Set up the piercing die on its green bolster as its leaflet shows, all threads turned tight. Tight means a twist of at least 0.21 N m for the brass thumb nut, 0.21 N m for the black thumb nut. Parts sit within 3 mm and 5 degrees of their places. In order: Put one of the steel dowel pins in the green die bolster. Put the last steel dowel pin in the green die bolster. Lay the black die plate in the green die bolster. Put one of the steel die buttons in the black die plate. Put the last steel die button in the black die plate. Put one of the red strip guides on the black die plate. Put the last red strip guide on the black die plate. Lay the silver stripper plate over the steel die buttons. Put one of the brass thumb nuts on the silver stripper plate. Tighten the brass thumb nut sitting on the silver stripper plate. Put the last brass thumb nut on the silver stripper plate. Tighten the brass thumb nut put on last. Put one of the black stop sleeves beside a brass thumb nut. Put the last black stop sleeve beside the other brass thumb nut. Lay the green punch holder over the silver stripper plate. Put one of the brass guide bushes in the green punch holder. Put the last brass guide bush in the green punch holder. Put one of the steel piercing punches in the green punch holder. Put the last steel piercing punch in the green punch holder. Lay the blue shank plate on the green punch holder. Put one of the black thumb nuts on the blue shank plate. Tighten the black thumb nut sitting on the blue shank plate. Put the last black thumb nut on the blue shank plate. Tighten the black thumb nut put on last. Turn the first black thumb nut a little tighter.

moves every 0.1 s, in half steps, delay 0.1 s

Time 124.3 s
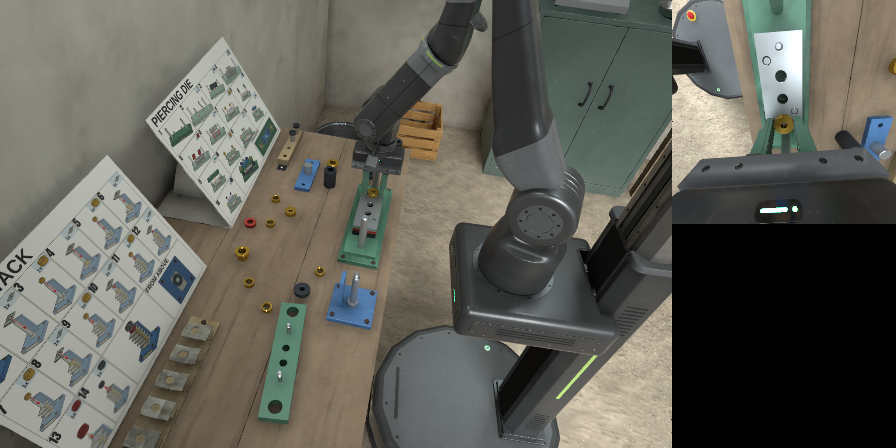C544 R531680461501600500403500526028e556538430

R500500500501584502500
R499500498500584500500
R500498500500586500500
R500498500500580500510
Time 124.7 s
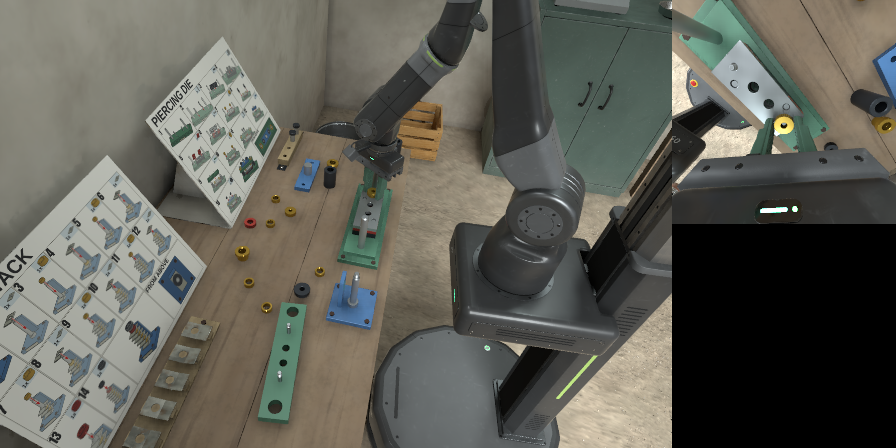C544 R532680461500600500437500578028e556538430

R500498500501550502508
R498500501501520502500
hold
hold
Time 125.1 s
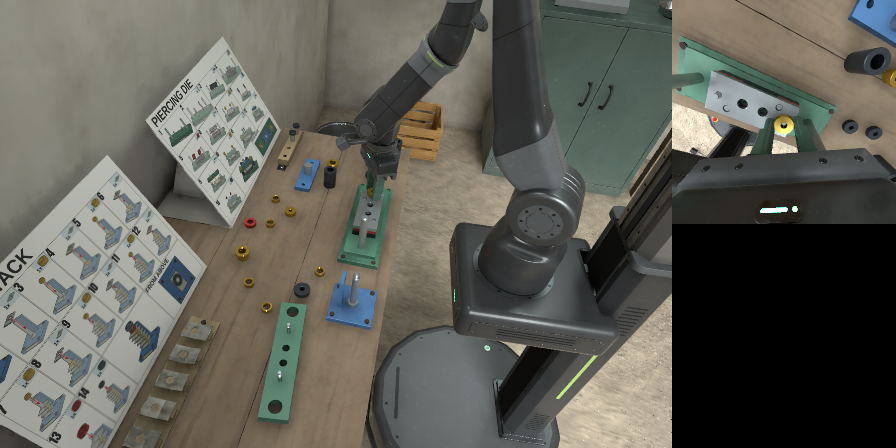C544 R532680461500600500471500596027e556538430

hold
R502496496
R501482497
R499468498500496500500
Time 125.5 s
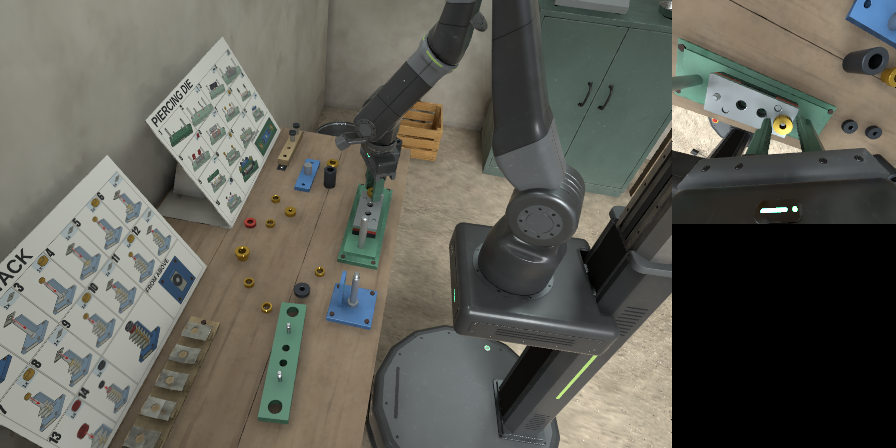C544 R531680461500600500472500596035e556538430

R492458498500478500500
R481456496500460500503
R471464495500446500500
R466478495500438500500
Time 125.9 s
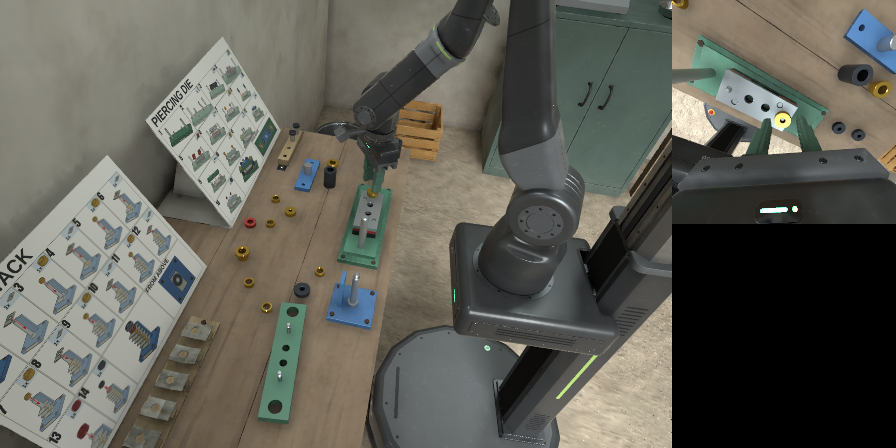C544 R529672461500600500457500590035e562535426

R465494496500434500500
R465502494500434500500
R465506494500434500500
R468508494500434500500
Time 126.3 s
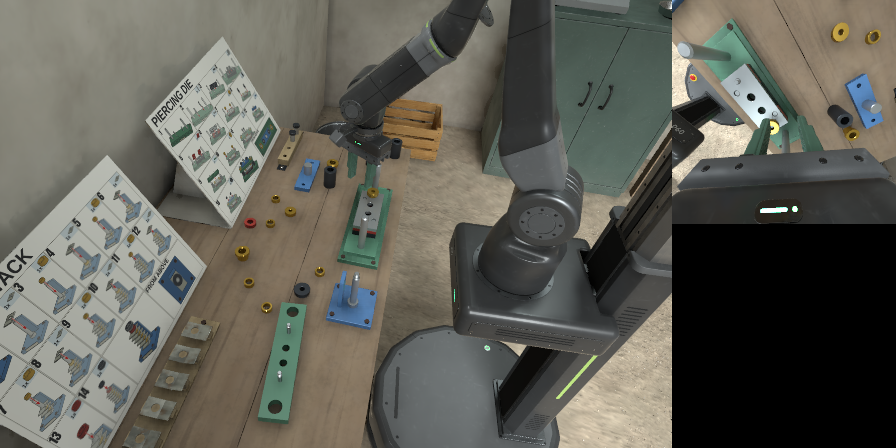C544 R523670460500600500424500565038e560535424

R466510495500436500500
R466510495500436500500
R465510494500434500500
R467510493498434501500
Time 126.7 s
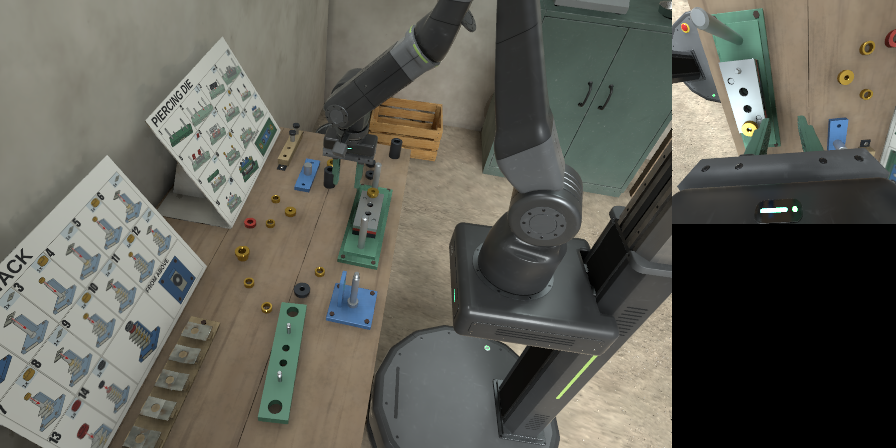C544 R514672459500600500401500516038e554538425

R468510494498434501500
R466510495500434500500
R465510494500434500500
R465510494500436500500
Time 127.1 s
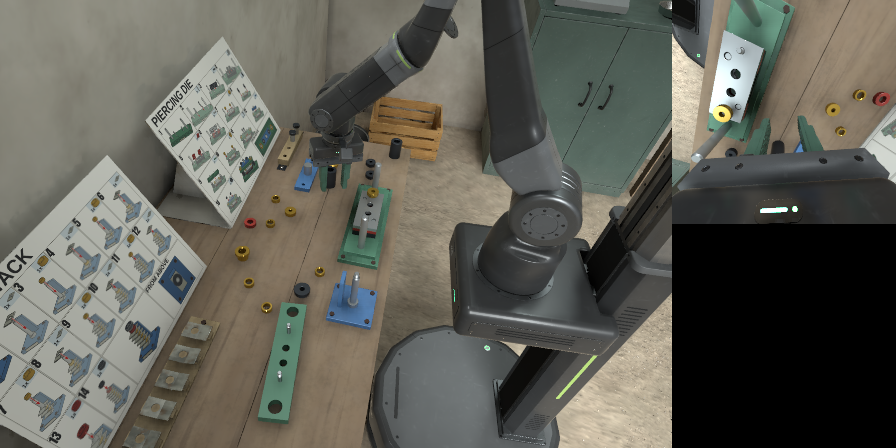C544 R506675458500600500406500466038e549541425

R468508494500436500500
R468508494500434500500
R468508494500434500500
R466510495501434502500
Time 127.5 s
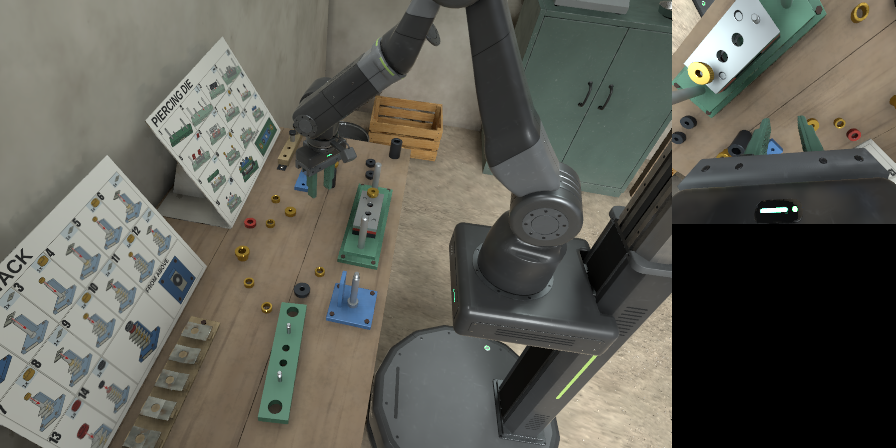C544 R500677457500600500428500430038e544544425

R466510495499434503500
R468510494498434501500
R467508493500436500500
R468510494500436500500
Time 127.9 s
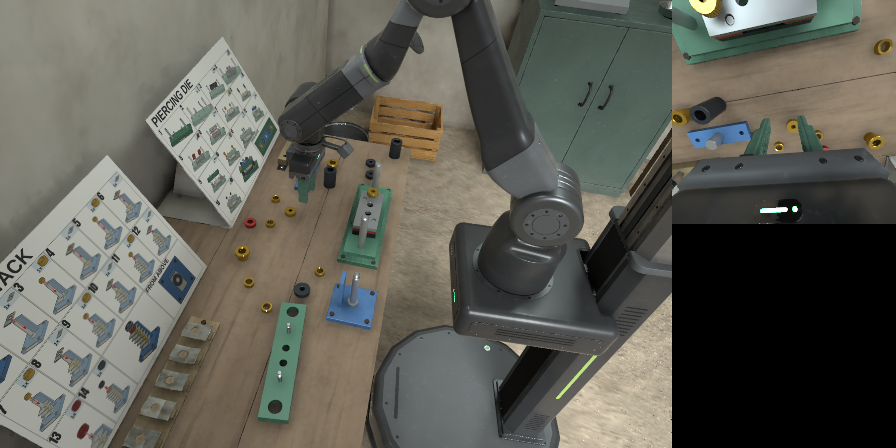C544 R491679456500600500477500403038e538547425

R468518494500438500500
R472526497500444500500
R482532497501462502500
R489530498501480502500
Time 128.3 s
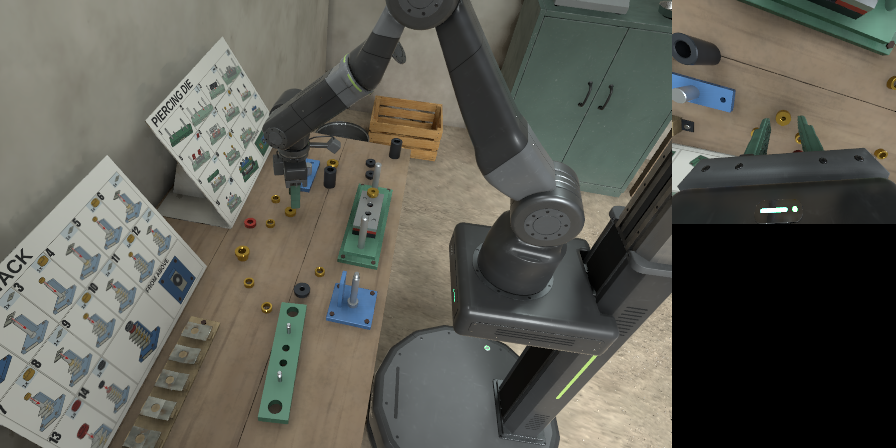C544 R484683455501600500522499402038e532552425

R498518497500492500500
hold
hold
hold
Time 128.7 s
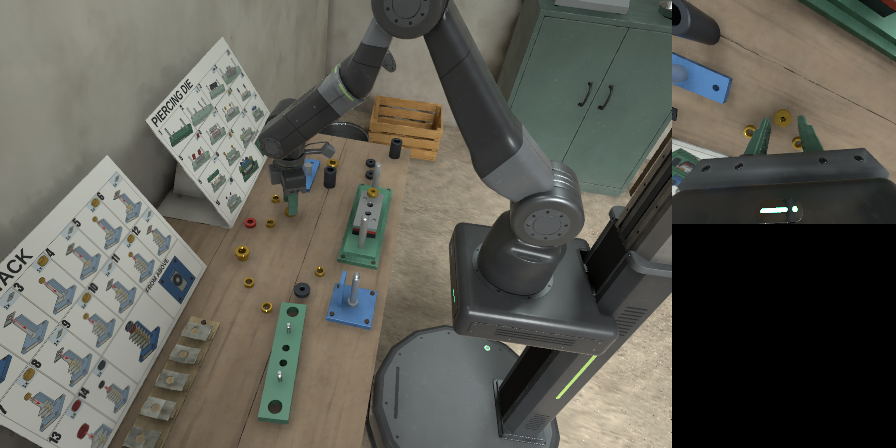C544 R483688454500600500531500405038e529555425

R502498499500490500500
R503496501500480500500
R501496502501468502500
R501502502501460502500
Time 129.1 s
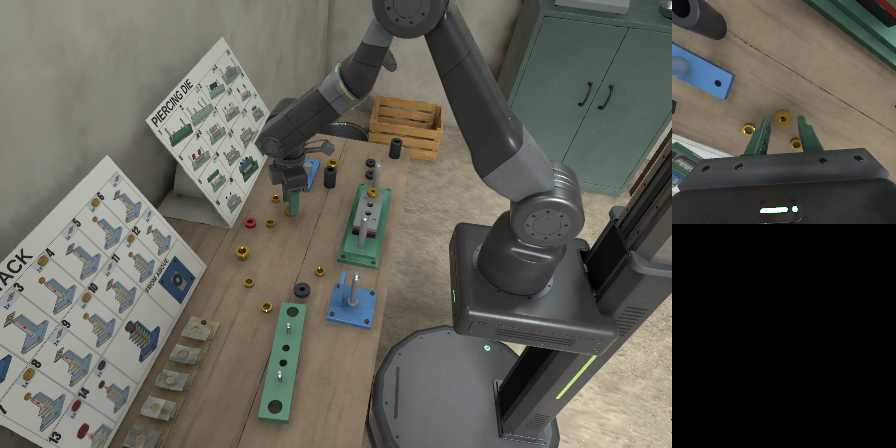C544 R483688455500600500540500409038e529555425

R503516501500466500500
R503528501500480500500
R502526499500492500500
R502516499500498500479
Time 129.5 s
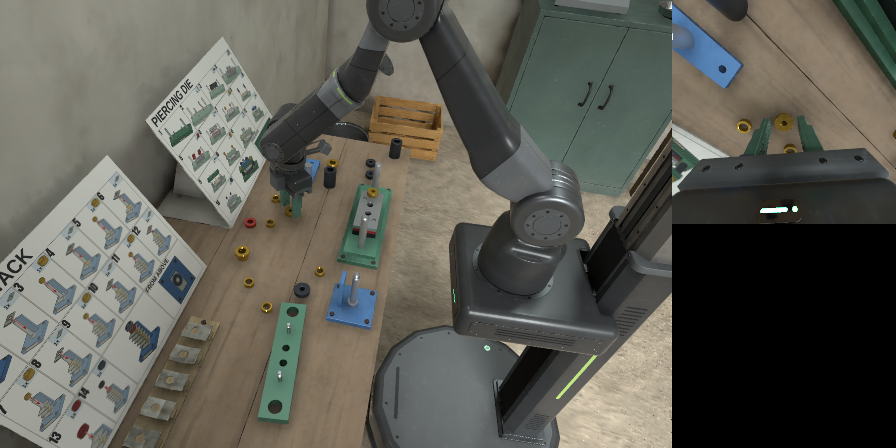C544 R483692455500600500559500419038e528556426

R502506499
hold
hold
hold
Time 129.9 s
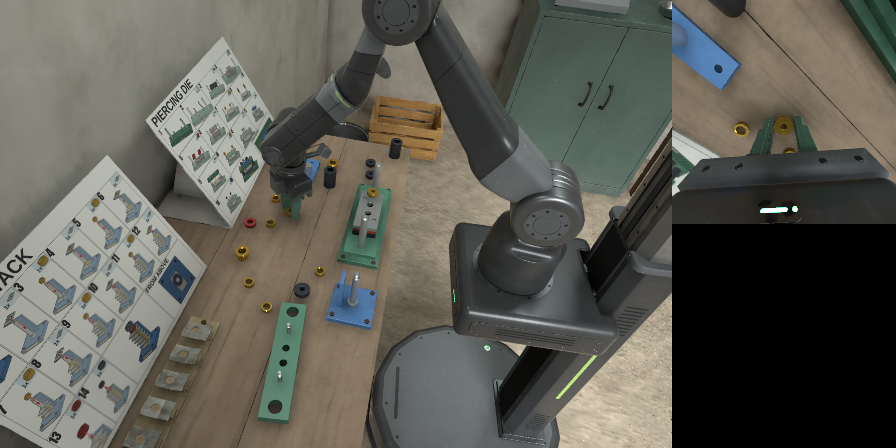C544 R483693455500600500559500419027e526558426

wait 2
R502492499
R503484498500498500500
R513464494500492500500
R527448490500480500500
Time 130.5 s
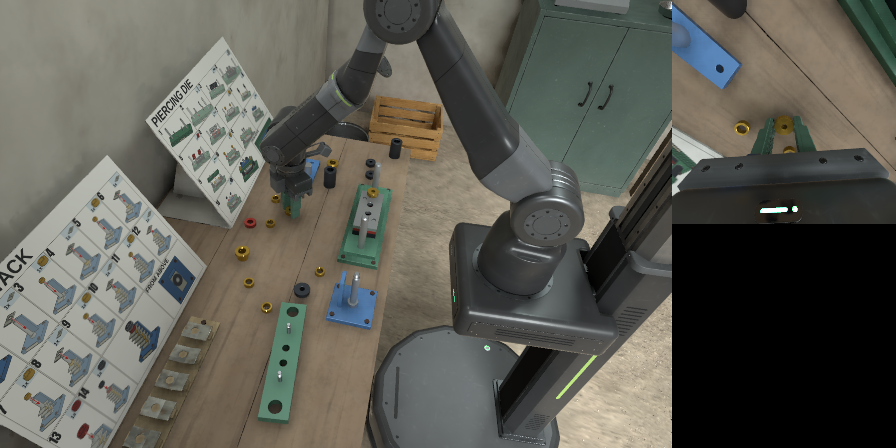C544 R483692455500600500559500419027e527557426

R551444480500462500500
R572450471500448500500
R581454468500440500500
R581456468500438500500
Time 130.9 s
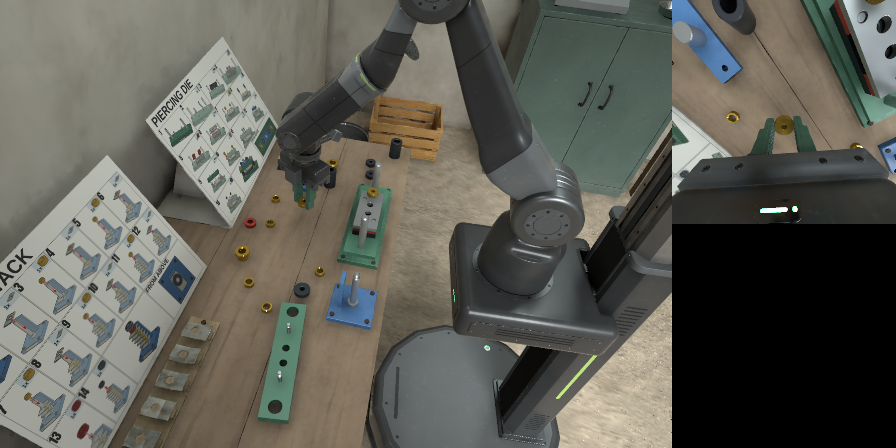C544 R493681451500600500578500437027e538547422

R584456468499438498500
R584456468499440498500
R581462468500440500500
R577474468500442500500
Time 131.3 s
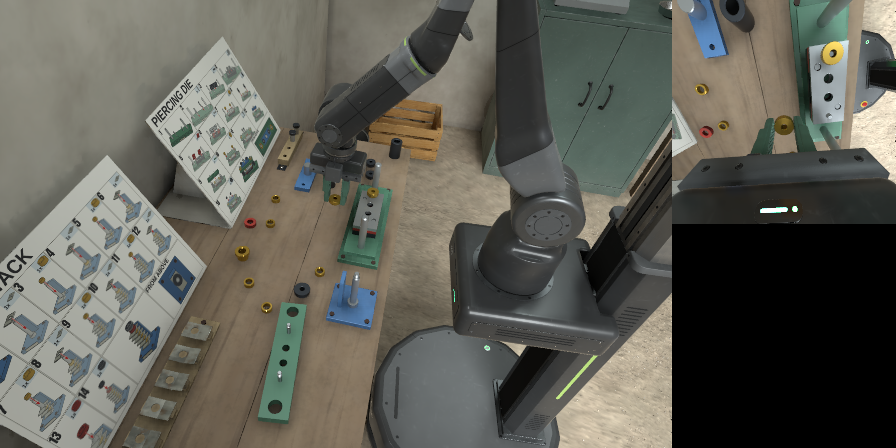C544 R511672444500600500598500479027e555536417

R568502473499450498500
R555530479499460498500
R530540488500476500500
R511534495500490500500
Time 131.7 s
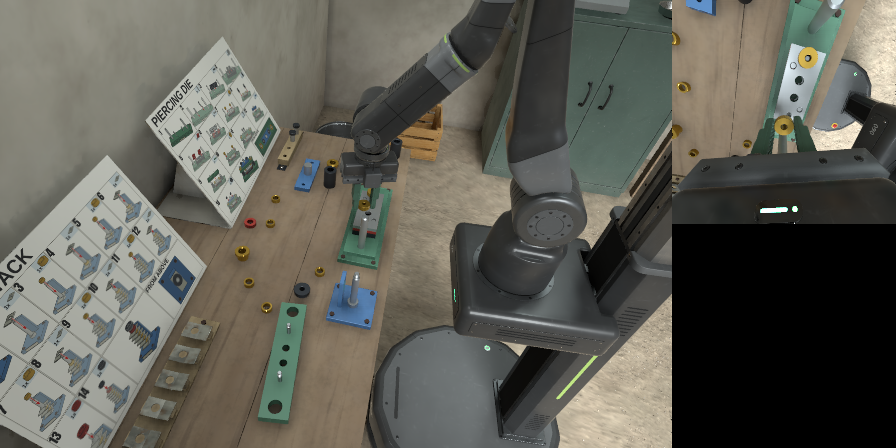C544 R524671439500600500599500513027e563532414

R503518498
hold
hold
hold
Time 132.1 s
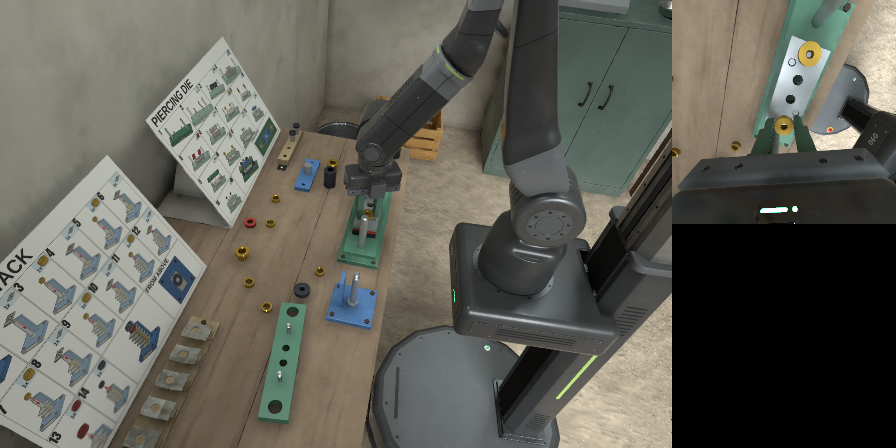C544 R526677438500600500598500521027e559534414

R500500500
R500504500
R500506500503500501500
R500508500
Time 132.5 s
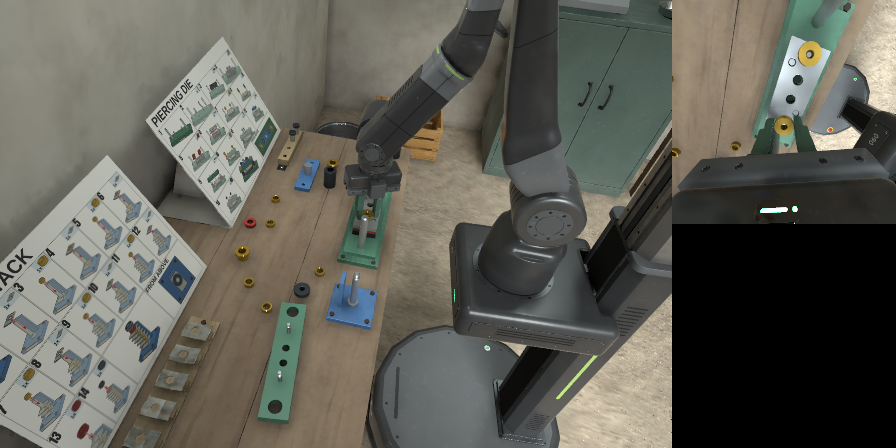C544 R526677438500600500598500521027e558535415

R502510499
R503508501
R503506501
hold
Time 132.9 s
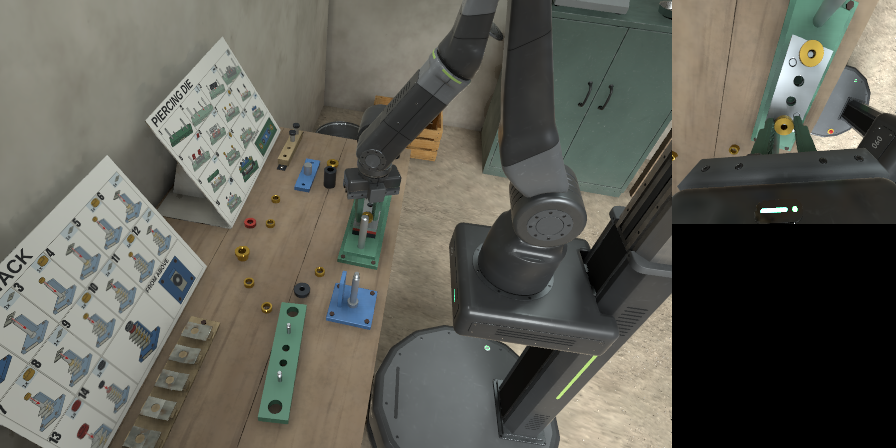C544 R526679438500600501598500521027e556536415

R502502499
hold
hold
R502502499500528500500
R502504499498560501500
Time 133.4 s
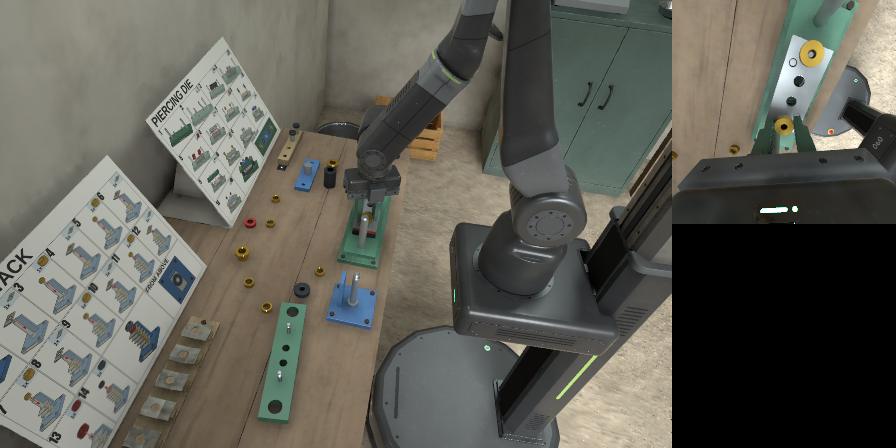C544 R526679438500600501598500519027e556536415

R502504499498586501500
R500504500500604500500
R500504500500614500500
R500504500500616500500
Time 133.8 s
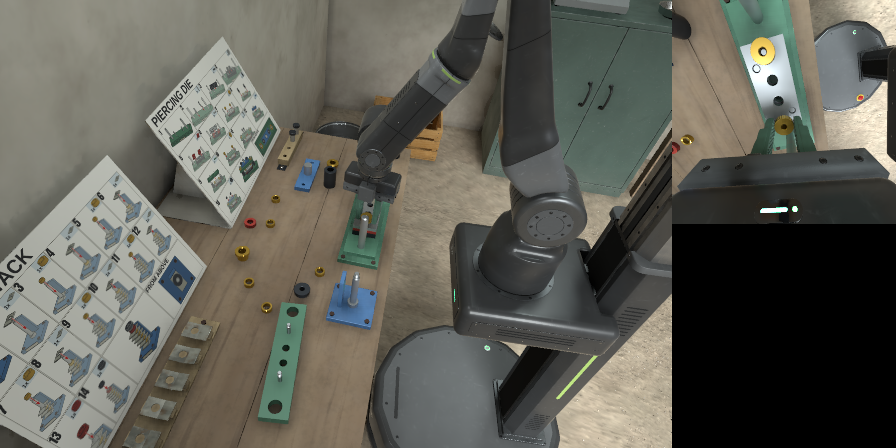C544 R526679438500600501589500454027e556536415

R500504500501616502500
R498504501501614502500
R498504501501614502500
R498504501498616501500
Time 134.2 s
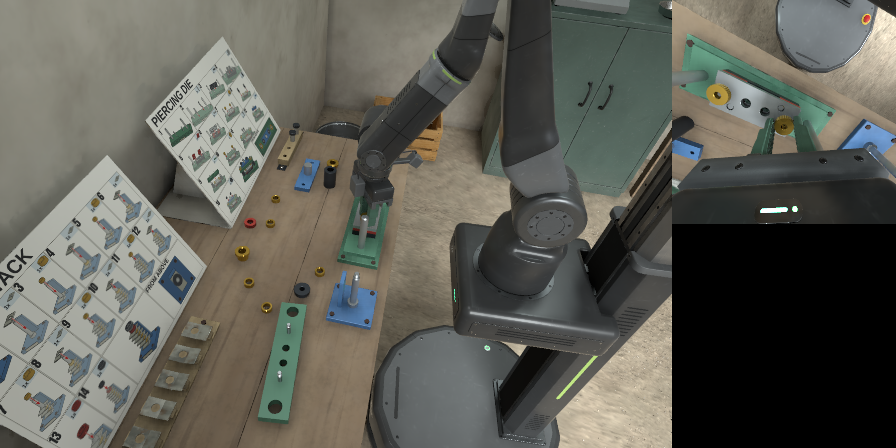C544 R527679438500600501524501403027e556536415

R498504501499616503500
R499502503501616502500
R499502503501614502500
R498502504500614500500
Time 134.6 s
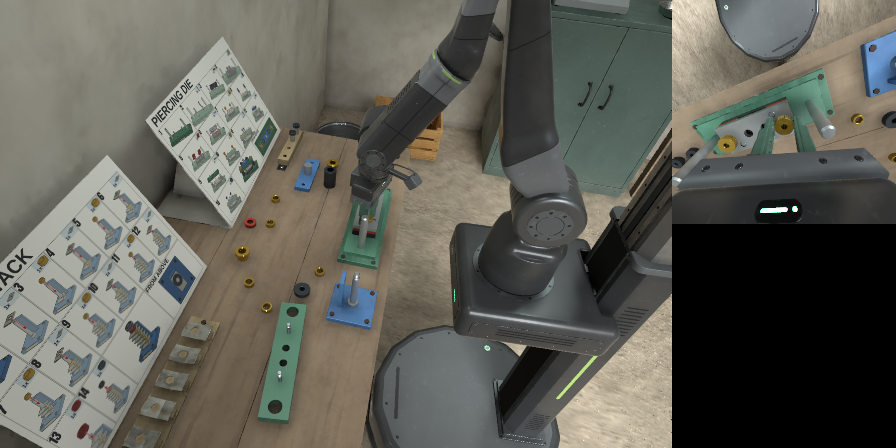C544 R527679437500600500443500418027e556536415

R498502504500616500500
R500502504501616502500
R500502504501616502500
R500502504501616502500
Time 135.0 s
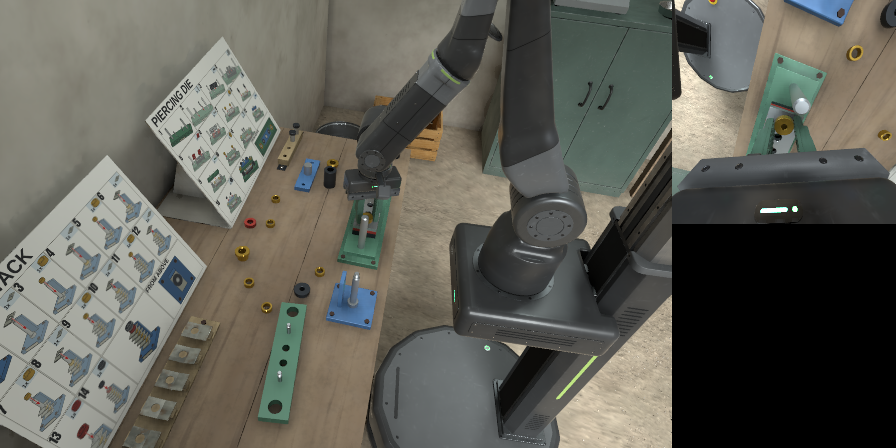C544 R526679437500600500401500489027e556536415

R500502504500614500500
R500502504500614500500
R502502503503616501500
R503502505502612499500
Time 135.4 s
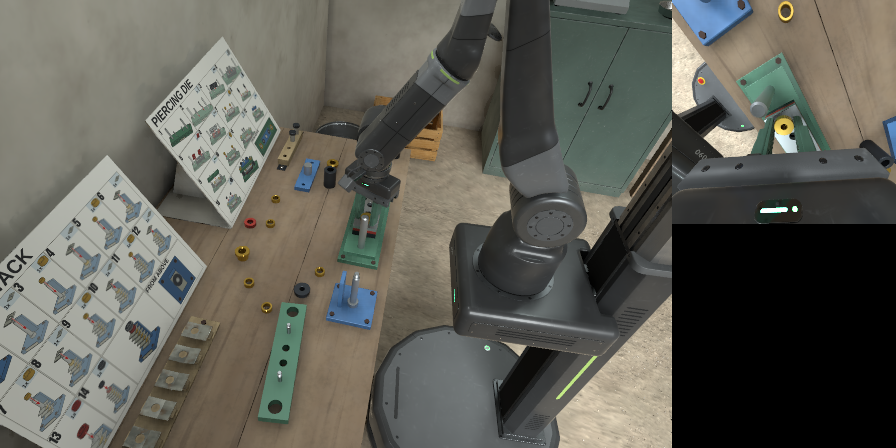C544 R526679437500600500419500559027e555536415

R502502503500598500500
R502502503500582500510
R502502503500556500508
R504502502502528499500
